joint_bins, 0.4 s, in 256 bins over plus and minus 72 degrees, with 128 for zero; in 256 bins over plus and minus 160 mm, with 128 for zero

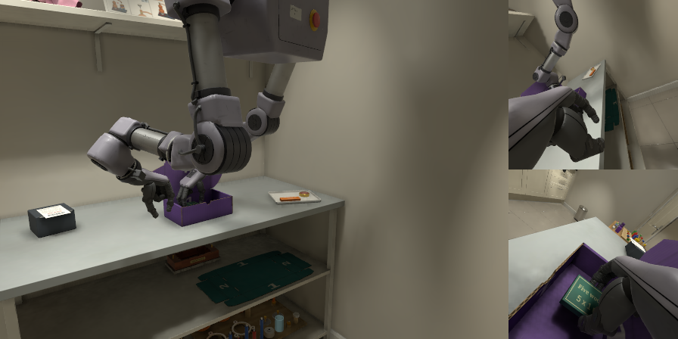R joints 18 1 58 39 -71 -87, 472 -177 49, 0 0 -100, 26 97 0, 51, tips 15 14 125, 23 80 125, 5 80 125, -12 43 55, -28 40 51. L joints -21 5 118 51 -90 -81, 258 148 159, 1 -17 -99, -7 98 -17, 14, tips 15 -26 124, 22 -67 125, 5 -44 74, -11 -40 66, -27 -38 60. Torso joints 678. Base. Camera -467 721 461, 57 -80 -21, -81 -58 0

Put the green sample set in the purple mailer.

134 128 110 131 137 120 97 128 128 128 128 128 128 128 128 128 128 128 128 128 128 128 128 128 128 128 128 128 38 128 128 128 128 128 128 128 128 128 128 128 128 128 128 128 128 128 128 128
